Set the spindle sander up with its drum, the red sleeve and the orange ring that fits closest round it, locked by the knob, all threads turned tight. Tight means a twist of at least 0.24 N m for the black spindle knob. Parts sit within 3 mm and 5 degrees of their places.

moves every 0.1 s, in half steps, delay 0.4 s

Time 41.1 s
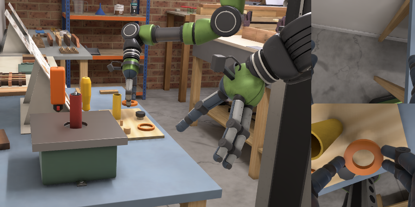C517 R480598595500600501502499600052t500465645i512533646m488534647e562525586 L523563407444579477461500592126t500575645i512426647m488426647e612520474

R486376435498494499500
R481384421498494499500
R477396408
R475408396498494499500
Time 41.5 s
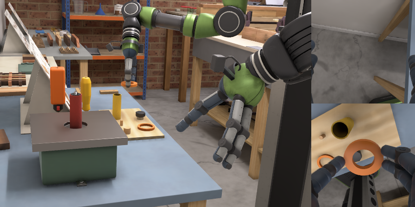C517 R479577590500600501500499600052t500465645i512533646m488534647e563525586 L523563407444579477461500592126t500575645i512426647m488426647e612520474

R472420387
R473432380498494499500
R470442373499494502500
R470454370499494502500
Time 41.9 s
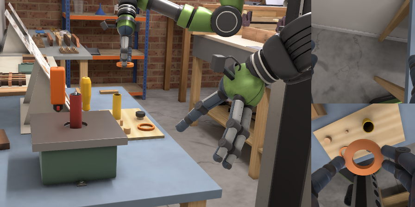C517 R475559575500600501497499600052t500465645i512533646m488534647e558525587 L523563407444579477461500592126t500575645i512426647m488426647e612520474

R469464367497494500500
R468474366497494500500
R467482363497494500500
R467490363497494500500
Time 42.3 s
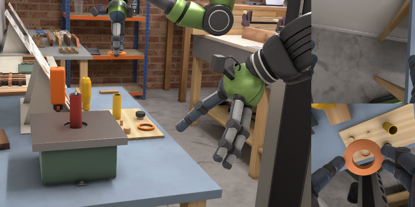C517 R470549554500600501494499600052t500465645i512533646m488534647e548524584 L523563407444579477461500592126t500575645i512426647m488426647e612520474

R466498362497494500500
R467508363499494502500
R467516363499494502500
R468526366
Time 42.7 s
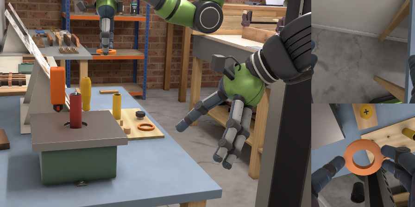C517 R464545532500600501490499600052t500465645i512533646m488534647e537522577 L523563407444579477461500592126t500575645i512426647m488426647e612520474

R469538372497496500500
R471552378
R475560399499496502500
R483564430
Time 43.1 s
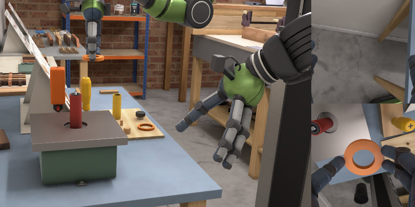C517 R458548508500600501487499599052t500465645i512533646m488534647e527517567 L523563407444579477461500592126t500575645i512426647m488426647e612520474

R490552463
R495532486
hold
hold
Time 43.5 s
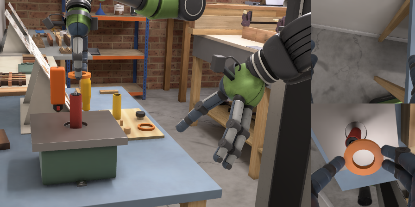C517 R453557490501600501485499599052t500465645i512533646m488534647e521511557 L523563407444579477461500592126t500575645i512426647m488426647e612520474

hold
hold
R502506501
R500512503497500500500
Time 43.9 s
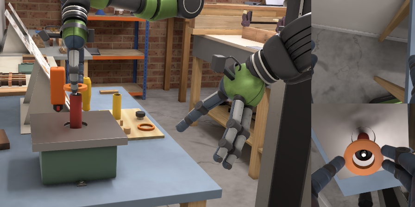C517 R452561488500600500485500599052t500465645i512533646m488534647e520510556 L523563407444579477461500592126t500575645i512426647m488426647e612520474

R500518503
R502518504
R502520504
R503522502
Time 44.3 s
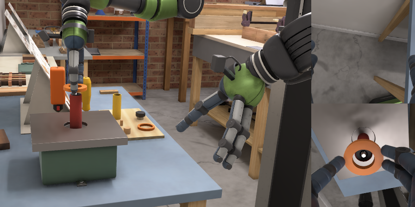C517 R452562488500600500485500599052t500465645i512533646m488534647e520510556 L523563407444579477461499592126t500575645i512426647m488426647e612520474

R502534501
R502548501
R502560501
R500566503
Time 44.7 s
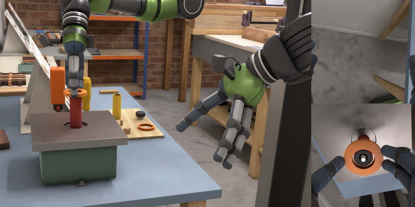C517 R452566488500600499485501599052t500465645i512533646m488534647e520510557 L523563407444579477461499592126t500575645i512426647m488426647e612520474

R500568503
R500562503
R502548501
R502530501
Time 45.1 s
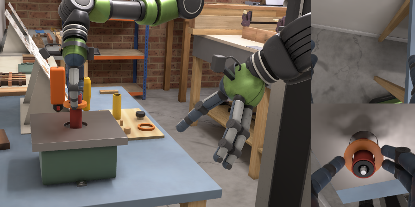C517 R452575488500600499485501599052t500465645i512533646m488534647e520510556 L523563407444579477461499592126t500575645i512426647m488426647e612520474

R502516501
hold
hold
hold
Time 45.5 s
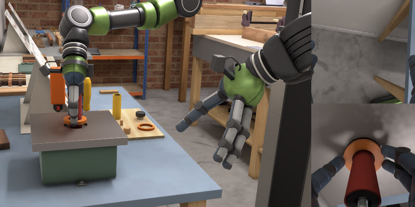C517 R452584488500600499485501599052t500465645i512533646m488534647e518509555 L523563407444579477461499592126t500575645i512426647m488426647e612520474

Rt500504499i500498500m500497500
Rt500501500i500499500m500499500
Rt500499500i500501500m500501500
Rt500498500i500502500m500502500
Rt500497500i500504500m500504500
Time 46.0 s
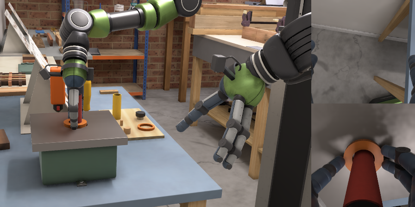C517 R452585488500600499485501599052t500465645i512533646m488534646e518509555 L523563407444579477461499592126t500575645i512426647m488426647e612520474

Rt500496500i500505500m500505500
Ri500504500m500505500
Rm500504500
Rm500503500
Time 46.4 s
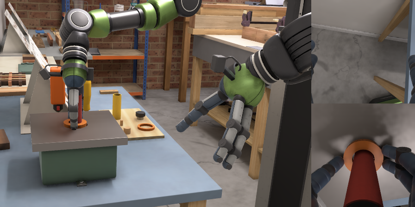C517 R452585488500600499485501599055t500463645i512535647m488536646e518509555 L523563407444579477461499592126t500575645i512426647m488426647e612520474

hold
Rm500502500
hold
Ri500501500m500501500
Rm500499500
hold
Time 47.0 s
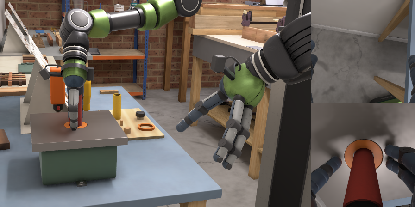C517 R452585488500600499485501599063t500460645i512538646m488541646e518509555 L523563407444579477461499592126t500575645i512426647m488426647e612520474

R503488502t500504500i500497500m500495500
R503468502
R502448501m500495500
R502434501t500503500i500497500
R504418505t500501500i500499500
R506402512
R511388528
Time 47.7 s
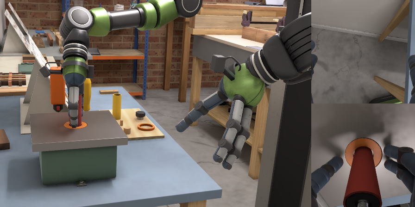C517 R452581488500600499485501599056t500463646i512536646m488537646e519510556 L523563407444579477461499592126t500575645i512426647m488426647e612520474

R520384547
R527390570
R538408593
R545432611501498498500
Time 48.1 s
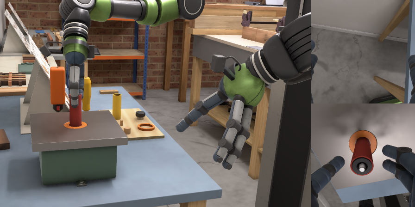C517 R453566490499600499485501599054t500464646i512535647m488535646e521511558 L523563407444579477461499592126t500575645i512426647m488426647e612520474

R549456622
R551476628
R552494631
R553510632
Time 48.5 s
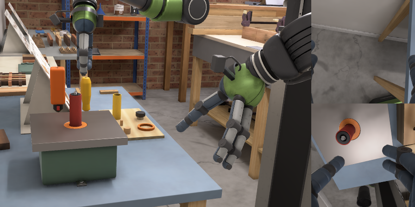C517 R458550503499600499485501599054t500464646i512535647m488535646e527516565 L523563407444579477461499592126t500575645i512426647m488426647e612520474

R552524631
R551534628
R551542625503498500500
R551550623
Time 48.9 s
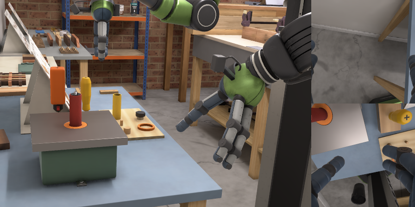C517 R466547524499600499484501599054t500464646i512535647m488535646e538522576 L523563407444579477461499592126t500575645i512426647m488426647e612520474

R550556620
R548564616
R546572612
R544580608
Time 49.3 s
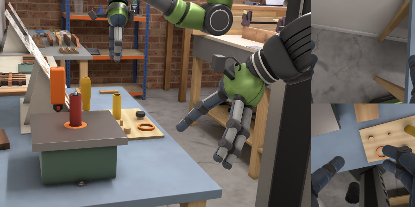C517 R475554545499600499483501599054t500464646i512535647m488535646e552525584 L523563407444579477461499592126t500575645i512426647m488426647e612520474

R542586604
R540594597
R536600589
R530610577
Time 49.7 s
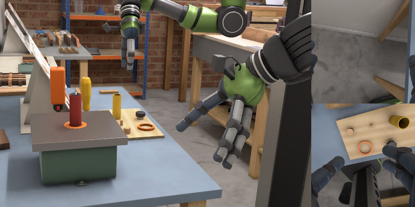C517 R483565564500600499483501599054t500464646i512535647m488535646e565525586 L523563407444579477461499592126t500575645i512426647m488426647e612520474

R525616564
R520612547503498500500
R513594530
R508566516
